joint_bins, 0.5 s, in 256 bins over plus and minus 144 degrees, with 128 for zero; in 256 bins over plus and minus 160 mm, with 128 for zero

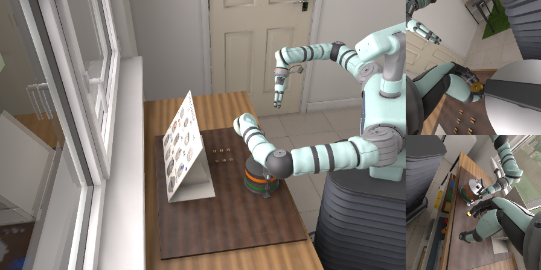R joints 54 77 -39 112 136 -81 -20, 429 -225 1015, 1 0 -100, 8 100 0, 48, tips 13 9 105, 20 69 106, 5 69 105. L joints 81 42 -74 86 132 -70 -36, 475 22 930, 0 1 -100, 27 96 2, 23, tips 13 -22 105, 20 -57 105, 6 -58 105. Torso joints 256. Base. Camera 279 1259 1954, 26 -75 -61, -95 -30 -4

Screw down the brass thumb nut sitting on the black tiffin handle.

128 128 128 128 128 128 128 151 128 128 128 128 128 128 128 128 128 133 133 119 147 79 140 208 89 128 129 128 128 126 128 128 127 128 128 128 128 128
